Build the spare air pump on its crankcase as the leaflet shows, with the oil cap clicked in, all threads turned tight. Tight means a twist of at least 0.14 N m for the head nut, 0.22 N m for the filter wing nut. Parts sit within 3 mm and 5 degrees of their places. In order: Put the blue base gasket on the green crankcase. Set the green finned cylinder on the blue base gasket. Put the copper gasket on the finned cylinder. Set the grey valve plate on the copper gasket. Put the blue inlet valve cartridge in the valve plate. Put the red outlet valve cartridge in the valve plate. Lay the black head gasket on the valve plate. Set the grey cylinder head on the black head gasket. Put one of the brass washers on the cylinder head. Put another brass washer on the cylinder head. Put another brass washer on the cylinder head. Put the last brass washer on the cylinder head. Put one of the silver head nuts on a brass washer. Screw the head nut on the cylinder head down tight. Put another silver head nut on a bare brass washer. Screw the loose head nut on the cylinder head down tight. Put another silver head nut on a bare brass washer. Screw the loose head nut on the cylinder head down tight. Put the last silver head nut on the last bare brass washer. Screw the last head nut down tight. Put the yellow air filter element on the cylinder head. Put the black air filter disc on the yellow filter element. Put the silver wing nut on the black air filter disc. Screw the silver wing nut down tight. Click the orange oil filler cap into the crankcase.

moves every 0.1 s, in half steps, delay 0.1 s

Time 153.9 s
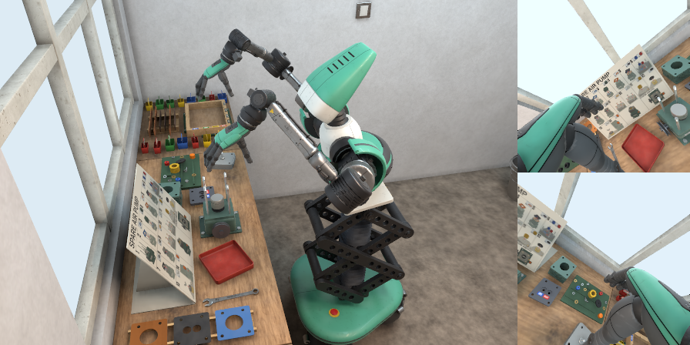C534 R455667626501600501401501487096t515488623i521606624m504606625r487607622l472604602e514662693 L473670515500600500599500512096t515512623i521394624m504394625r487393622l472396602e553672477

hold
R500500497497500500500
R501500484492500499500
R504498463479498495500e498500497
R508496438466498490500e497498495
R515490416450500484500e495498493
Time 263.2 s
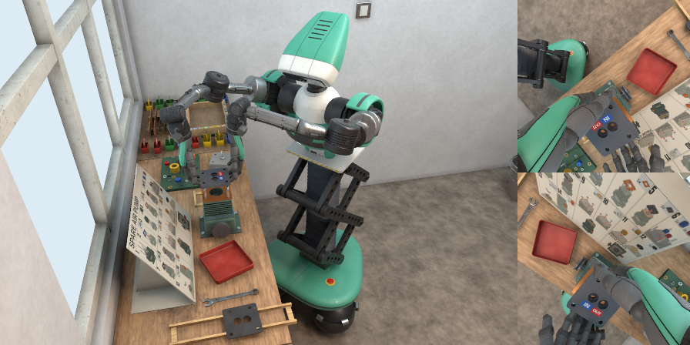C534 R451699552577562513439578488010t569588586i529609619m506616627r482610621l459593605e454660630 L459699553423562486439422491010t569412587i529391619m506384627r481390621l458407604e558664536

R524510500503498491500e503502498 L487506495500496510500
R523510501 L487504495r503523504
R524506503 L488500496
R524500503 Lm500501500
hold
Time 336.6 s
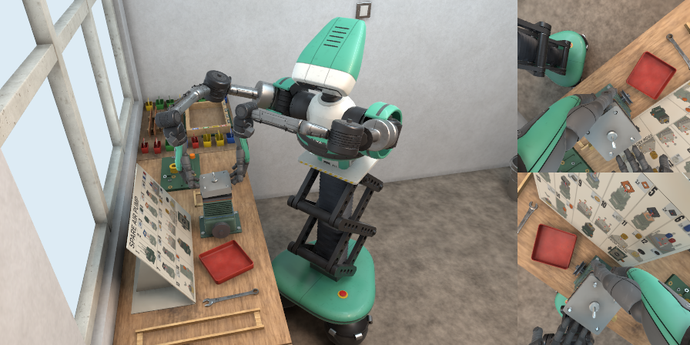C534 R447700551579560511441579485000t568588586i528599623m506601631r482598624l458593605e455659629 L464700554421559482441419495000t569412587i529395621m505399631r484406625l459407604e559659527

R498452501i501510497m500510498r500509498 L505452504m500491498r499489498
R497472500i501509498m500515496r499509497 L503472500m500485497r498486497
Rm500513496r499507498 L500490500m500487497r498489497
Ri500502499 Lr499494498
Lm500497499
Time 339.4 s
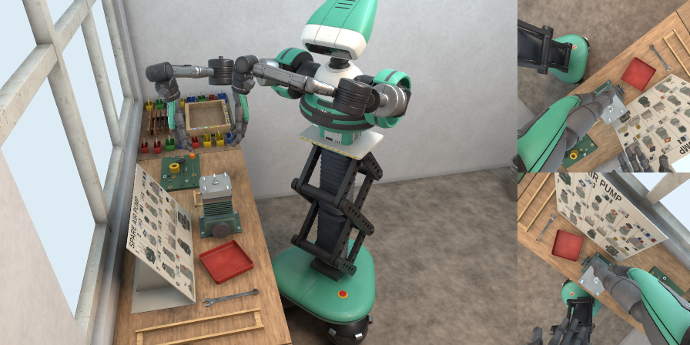C534 R447662552579560511442580484010t568588586i529609619m506616627r482610621l458593605e463639621 L465663555420558482442419495010t569412587i529391620m505384627r482390621l459407604e562628534

R500472500e508468494 L500470500e501472504
R499472498e508468494 L499472498e500472503
R499470498502500499500e510462493 L499470498e501468502
R502470499e508458497 L500470500e501464502
R500482500e503472500 L501480502e501478502
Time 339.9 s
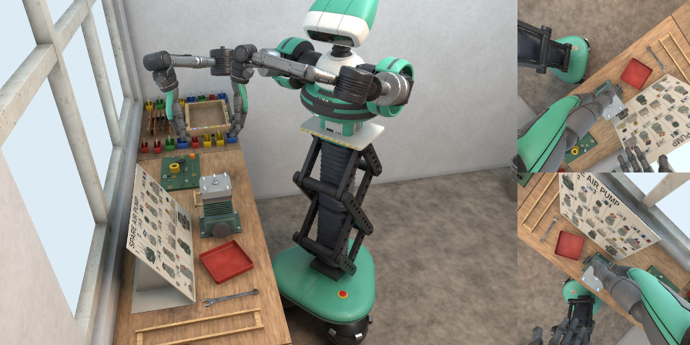C534 R447655552579560511442580484010t568588586i529609619m506616627r482610621l458593605e465632620 L464655555420558482442419495010t569412587i529391620m505384627r482390621l459407604e563622535

L500494500
hold
hold
hold
hold
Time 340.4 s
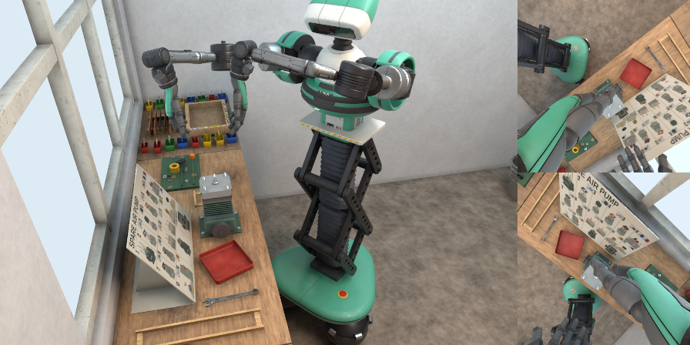C534 R447653552580560511442580485010t568588586i529609619m506616627r482610621l458593605e466628619 L464653554420558482442419495010t569412587i529391620m505384627r482390621l459407604e563619535

B501501499
B505503495
B512508488
B520513480
L498502490502500499500 B527518473
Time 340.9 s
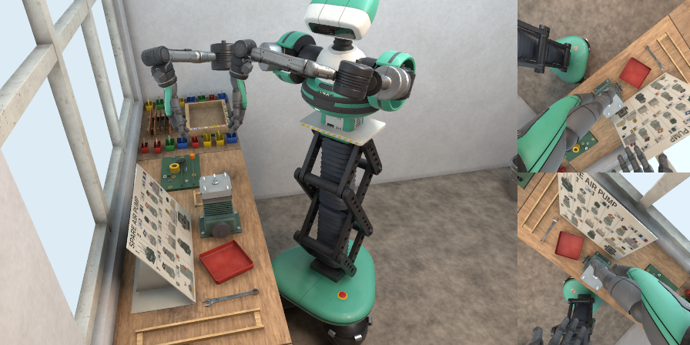C534 R445653552580560509442580486010t568588586i529609619m506616627r482610621l458593605e465628617 L463653555420557483442418497010t569412587i529391620m505384627r482390621l459407604e559619530

B532520469
B533521467
B532520468
B528518471
B523514476
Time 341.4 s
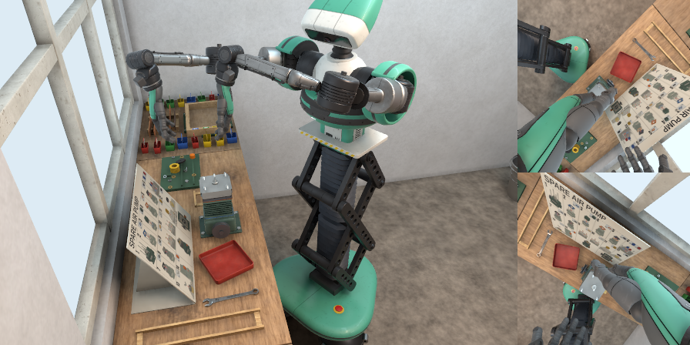C534 R435653546580560501441580493010t568588586i529609619m506616627r482610621l458593605e462628611 L452653546419558492442419502010t569412587i529391620m505384627r482390621l459407604e547619515

B516510484
B507505493
hold
hold
hold
